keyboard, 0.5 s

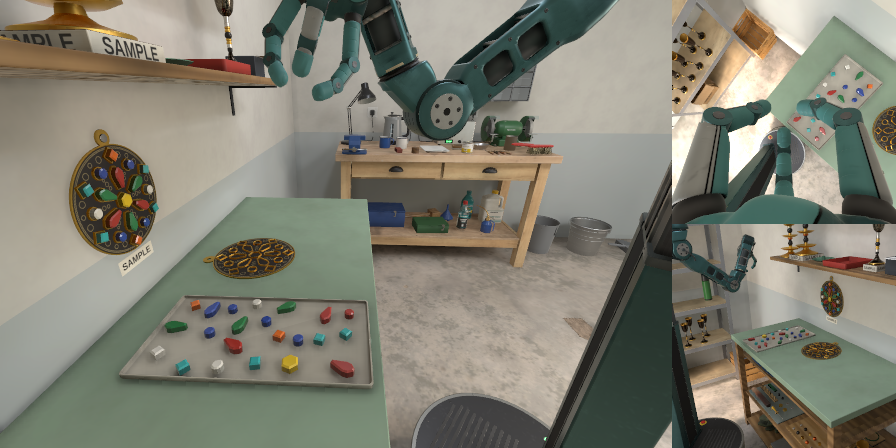R -37 -16 373, -30 87 -40, -14 37 92, 36, tips 0 -27 153, 23 13 152, -23 13 152. Base. Camera 478, 0 40 92, 100 0 0

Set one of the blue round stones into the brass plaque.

> d1 s2 B 7 0 -2.7
